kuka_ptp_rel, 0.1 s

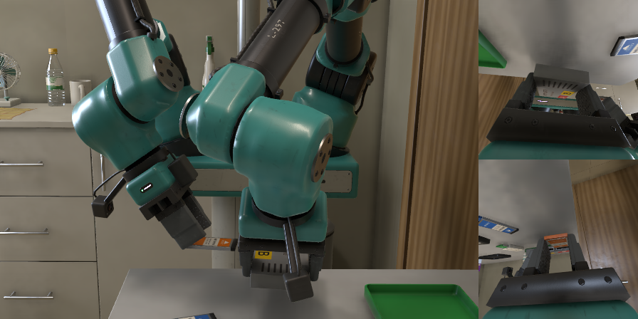R joints -9 46 105 33 26 -106, 579 -70 73, 6 57 -82, -100 10 -1, 33. L joints -17 67 67 -9 81 -158, 662 46 66, -50 2 -87, -7 -100 2, 69. Camera 1297 6 345, -97 -2 -23, -2 100 1

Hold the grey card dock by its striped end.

R: GRIP(0.6)
L: PTP_REL {A1 -0.03, A2 0.09, A3 -0.22, A4 0.13, A5 0.28, A6 -0.15}
L: GRIP(59.3)
